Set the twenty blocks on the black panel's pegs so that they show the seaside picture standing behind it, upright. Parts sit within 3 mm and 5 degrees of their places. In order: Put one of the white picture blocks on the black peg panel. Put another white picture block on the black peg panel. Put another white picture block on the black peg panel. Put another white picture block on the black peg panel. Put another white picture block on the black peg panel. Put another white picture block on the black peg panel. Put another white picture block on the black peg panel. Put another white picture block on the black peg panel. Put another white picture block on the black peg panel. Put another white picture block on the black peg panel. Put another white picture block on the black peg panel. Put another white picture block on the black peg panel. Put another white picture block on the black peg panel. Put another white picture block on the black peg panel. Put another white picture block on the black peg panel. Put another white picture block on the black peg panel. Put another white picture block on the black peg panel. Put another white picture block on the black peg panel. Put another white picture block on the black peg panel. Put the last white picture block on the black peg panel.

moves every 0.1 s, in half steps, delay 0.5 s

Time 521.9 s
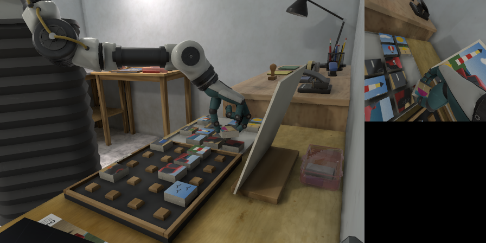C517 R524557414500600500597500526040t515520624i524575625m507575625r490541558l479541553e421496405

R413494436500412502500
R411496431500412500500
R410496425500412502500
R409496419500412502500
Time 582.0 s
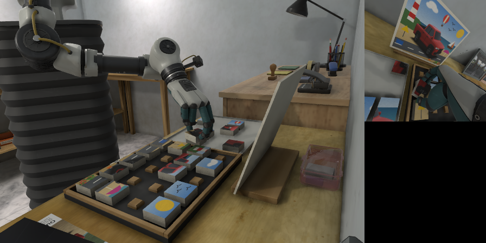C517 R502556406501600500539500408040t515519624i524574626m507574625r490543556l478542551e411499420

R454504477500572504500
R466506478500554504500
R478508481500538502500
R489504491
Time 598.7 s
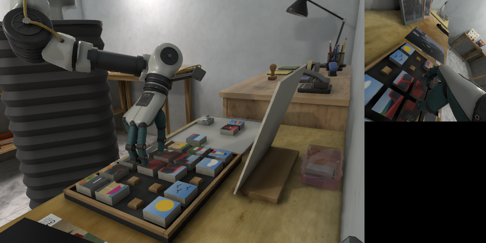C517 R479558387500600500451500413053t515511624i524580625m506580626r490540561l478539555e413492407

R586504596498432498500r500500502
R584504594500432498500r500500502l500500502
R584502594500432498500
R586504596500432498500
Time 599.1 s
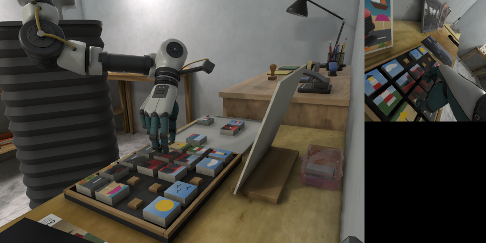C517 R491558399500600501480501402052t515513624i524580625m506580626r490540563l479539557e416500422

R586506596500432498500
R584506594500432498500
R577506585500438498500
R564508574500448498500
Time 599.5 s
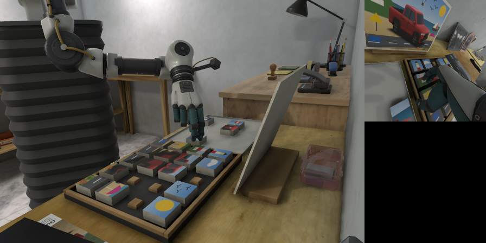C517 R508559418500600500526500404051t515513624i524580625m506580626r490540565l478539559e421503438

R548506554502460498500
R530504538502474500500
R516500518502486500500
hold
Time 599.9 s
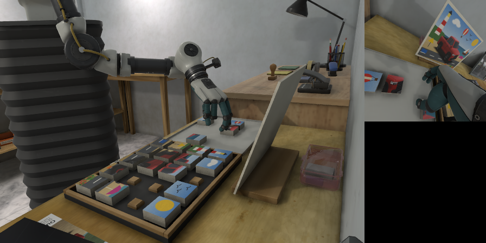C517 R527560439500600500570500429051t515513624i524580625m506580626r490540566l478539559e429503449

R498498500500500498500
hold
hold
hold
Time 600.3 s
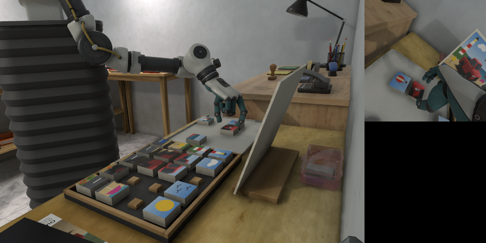C517 R534562447500600500583500445051t515513624i524580625m506580626r490540566l478539559e434501452

hold
hold
R498496500
R496496500
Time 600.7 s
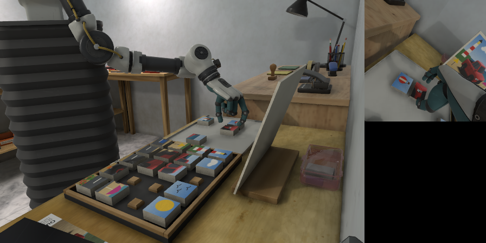C517 R534562447500600500584500445051t515513624i524580625m506580626r490540566l478539559e434501452

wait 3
R498510504498498498500
R495524506496498498500
R493528507
R498520504
R498510502500500498500
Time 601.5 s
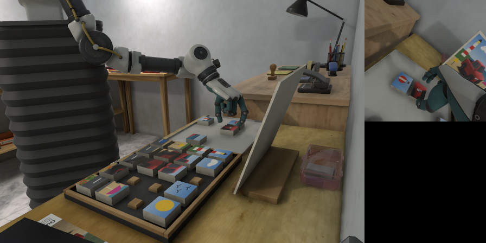C517 R534562447500600500584500445051t515513624i524580625m506580626r490540566l478539559e434501452

Rt500506500i500494500m500494500
Rt500511500i500489500
R498494500i500495500m500494500
R498486500t499500500i499499500m500499500
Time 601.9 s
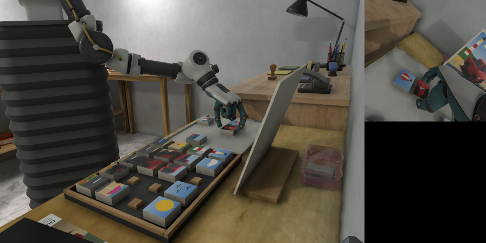C517 R534567447501600499584498446051t515513624i524580625m506580626r490540566l478539559e434501453

R498474500t501514497i499493498m500492497r500500499l500500499
R496462500502500502500t503529492i498484497m499485495r500500497l501500497
R493458493502500504500t504540486i498480495m499481493
R480464478502500504500r500500497l501501497
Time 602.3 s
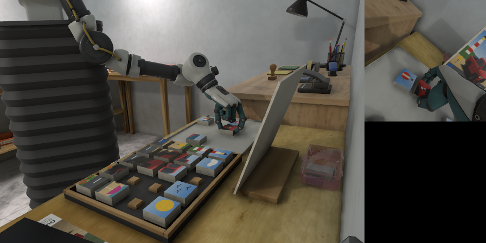C517 R533567447502600499584498446043t515518625i524575626m507576626r490540566l478539559e433501453

R466476462t504539486i498478494m499480493r500500497l501501498
R447482439l500500498
R432484426t504538486i498479494r500500497l500500498
R425486415t504536488i498480495m500481494l500500498
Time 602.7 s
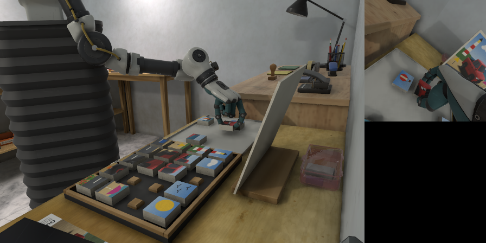C517 R533561447501600500584499446040t515519624i524574625m506574625r490540563l479539557e432502452

R425488415t503534489i498481496m500482495r500501497l500501498
R425492413t503533490i498482496m500483495l500501498
R425494415t503531491i498483496m499484495
R427494417t502529491i498484496m499485495r499501498l500501499
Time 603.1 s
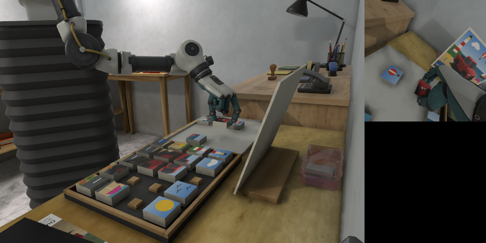C517 R524558436500600500584500446040t515520624i524574625m506574625r490540560l479540554e423504440

R425494415t502527492i499485496l500501499
R427494415t502526493i499485497m500486496
R427496415t502529493r500501499
R425496415t503532490i498484496m500485495
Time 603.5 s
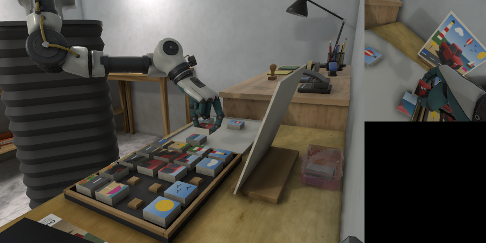C517 R509556418500600500584500446040t515519624i524574626m506574626r490541557l479541552e408500420

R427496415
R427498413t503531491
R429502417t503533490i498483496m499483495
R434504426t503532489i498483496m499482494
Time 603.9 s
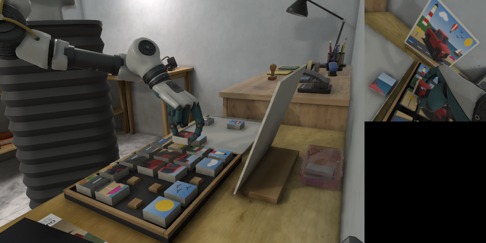C517 R492556399500600500584500446040t515519624i524574625m506574625r490542556l478542551e397485397

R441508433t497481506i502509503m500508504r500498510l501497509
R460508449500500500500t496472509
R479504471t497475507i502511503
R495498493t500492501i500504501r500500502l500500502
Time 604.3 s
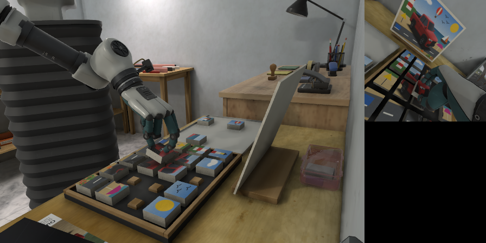C517 R479556384500600500584500446004t518542619i522560622m506561621r490543556l478542551e395461379

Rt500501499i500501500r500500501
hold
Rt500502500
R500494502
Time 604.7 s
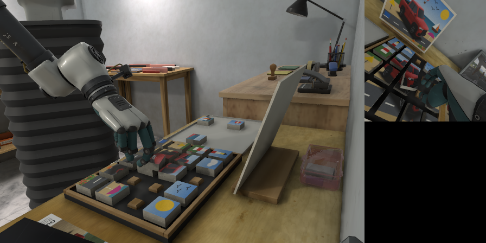C517 R470558373500600501584500446032t514521625i524569625m506569625r490541565l479539560e398449374

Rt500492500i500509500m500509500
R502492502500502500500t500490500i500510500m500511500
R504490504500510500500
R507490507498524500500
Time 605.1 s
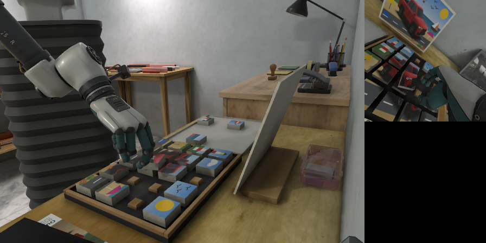C517 R470558374500600500584500446030t515524624i524569625m506569625r490541566l479539560e398449374

R513490514498540500500
R514490518500560500500
R516488522500572500500
R517490524500580502500
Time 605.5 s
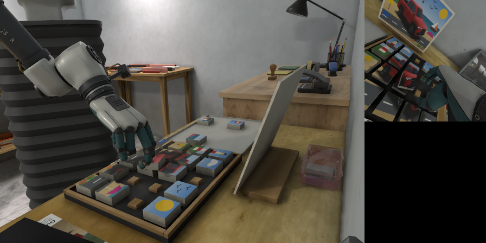C517 R470557374500600501583500444048t515515624i524579625m506579625r490541566l479539560e399448373

R517492524500580502500
R517492524500580502500
R518494522498578502500
R516494520498572500500
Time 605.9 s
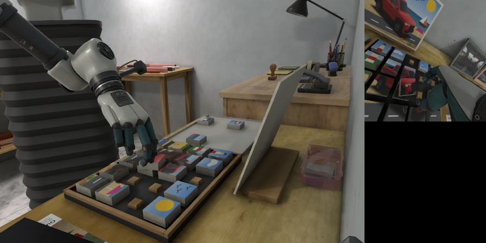C517 R473555376501600500557500418050t515514624i524579625m506580625r490541566l479539560e395460379

R514494518500560500500
R509496511500544502500
R507496509500528502500
hold
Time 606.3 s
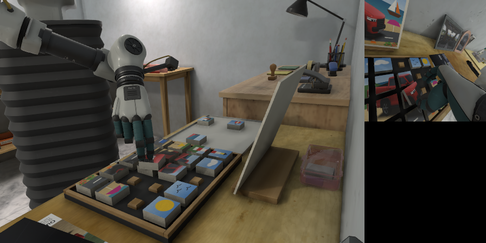C517 R476554381500600500506500400050t515514624i524579625m506580625r490541566l479539560e399479391

R502496502498504500500
hold
hold
hold
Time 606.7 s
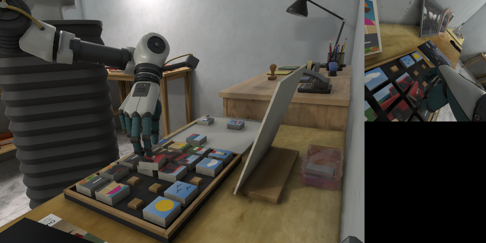C517 R478554383500600501472500404050t515514624i524579625m506580625r490541566l479539560e406487399

hold
hold
R502498502
hold
hold
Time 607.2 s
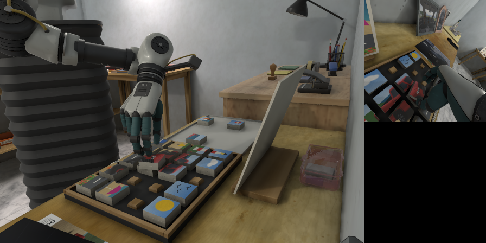C517 R478554383500600500471500404050t515514624i524579625m506580625r490541566l479539560e407487400

R502510502498502500500
R502520502
R502524504498502502500
R500520504
R500518502498500500500
R500516502
R500510502
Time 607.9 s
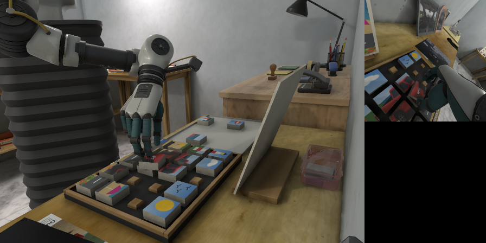C517 R479556383500600499471499404050t515514624i524579625m506580625r490541566l479539560e407489402

hold
hold
Rt500506500i500494500m500494500
Ri500490500m500490500
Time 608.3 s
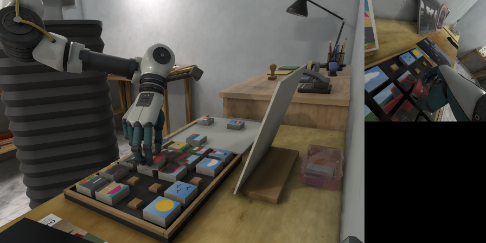C517 R479561383500600498470498405050t515514624i524579625m506580625r490541566l479539560e408492406

Rt500506500i500495500m500495500
Rt501507499m500498499
Rt502523495i499493498m500492497r500500498l500501498
Rt503536489i498484496m500484494r500500497l501500497
Rt504539486i498481495m499481493l501501497
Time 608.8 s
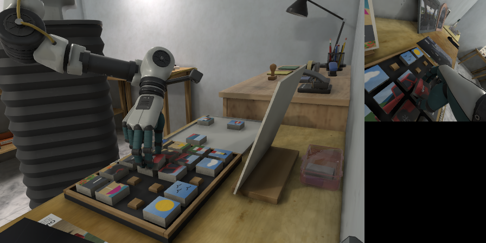C517 R479561383500600498470498405045t515517624i524576625m506577625r490541566l479539560e408492406

Rt504539486i498479495m499480493r500500497l501501497
Rr500500497
Rl500500498
Rr500500497l500500498
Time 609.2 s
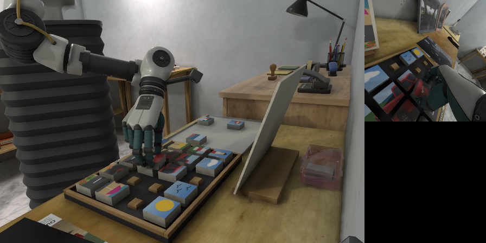C517 R479561383500600498470498405040t515519624i524575625m507575625r490541564l479539558e408492406

Rt504537487i498480495m499481494l500500498
R500492502t503534489i498482496m499482495r500501497l500501498
R498482500l500501498
R498464496t503533490i498483496m500483495r500501498l500501498
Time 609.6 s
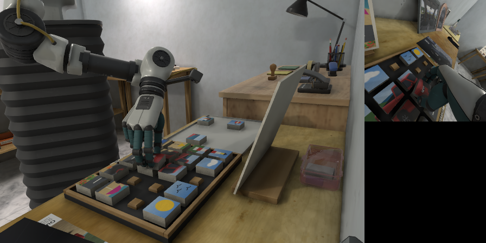C517 R479561383500600498470498405040t515520624i524574625m506575625r490540561l479540555e408492406

R497444494502502500500t503532490r500501498
R491448489504508498500t503531490m500484494l500501499
R480476482504516500500t503530491i498484497m499484495r499501499
R469506470502526500500
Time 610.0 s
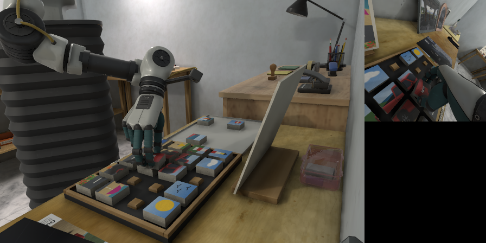C517 R478560383500600498470498405040t515520624i524574625m506575625r490541558l478541552e408492405

R460524459500534502500
R462526459500532500500
R473522471500522500500
R485512486500512500500
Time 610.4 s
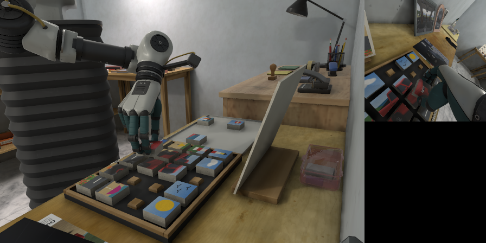C517 R476553380500600500464500407040t515520624i524574625m506575625r490542556l478542551e407484396

R494504495t502529492m500485495r500501500
hold
hold
hold
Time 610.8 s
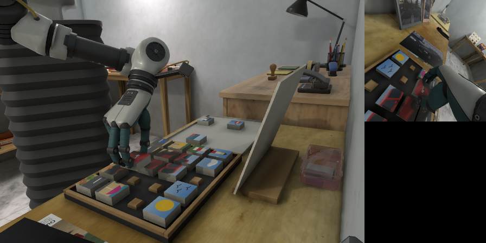C517 R469558373500600500447500415040t515520624i524575626m506575625r490542556l478542551e407481392

R504512502
R506526505t502531491
R504528504
R502516502498500500500t501524494i499488497m500488496
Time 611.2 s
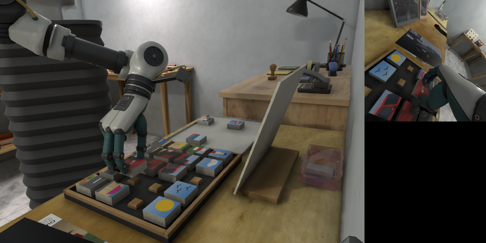C517 R469558372500600500446500416040t515519624i524574626m506574625r490543556l478542551e407481393

R500506502t501508499i500496499m500496499
R500504502t500499500i500501500m500501500
R500500502t501497500i500503500m500503500
R500496502t500496500i500505500m500505500
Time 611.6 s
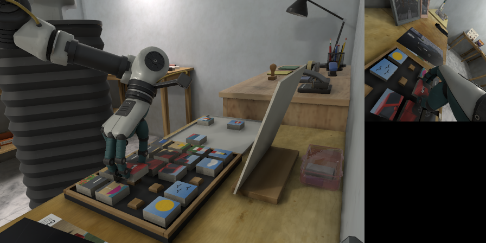C517 R469563373500600501446500416040t515519624i524574626m506574625r490543556l478542551e408485397

Rm500503500
R500492502t500496500
R502486502i499500500
R502478504t500494500i500501500m500503500r500499502l500499501
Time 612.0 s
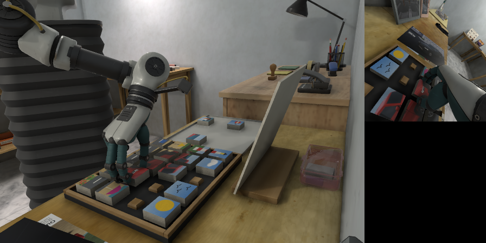C517 R469564372500600500446500416045t515517624i524577625m507577625r490543556l478542551e408486398

R503468506t500496500m500501500r500500504l501498505
R505464511t500499500r500499504l500499503
R517472526t500502500m500499500r500497504l501498506
R529486548r500498504
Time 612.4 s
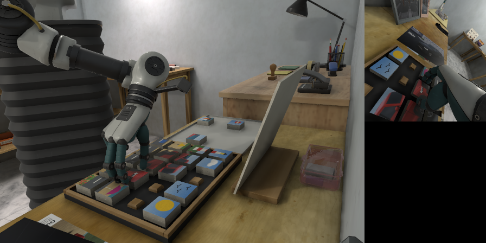C517 R469563372500600500446500416050t515515624i524580625m507579625r490543556l478542551e407485397

R548496576t500502500i500499500r500499505
R557500595l500500502
R565502604
R564506606r500500501
